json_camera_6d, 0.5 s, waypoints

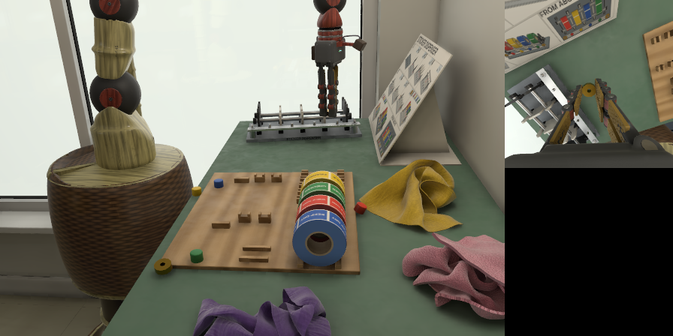R 211 -163 1290, 6 93 35, -51 33 -79, 27. Camera 450, -7 -93 -36
{"arm": {"position": [0.211, -0.163, 1.290], "rotation": [0.860, 0.126, -0.495, -0.507, 0.334, -0.795], "gripper": 0.027}}

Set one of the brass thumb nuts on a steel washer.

{"arm": {"position": [0.288, -0.200, 1.369], "rotation": [0.955, 0.045, -0.294, -0.290, 0.362, -0.886], "gripper": 0.000}}
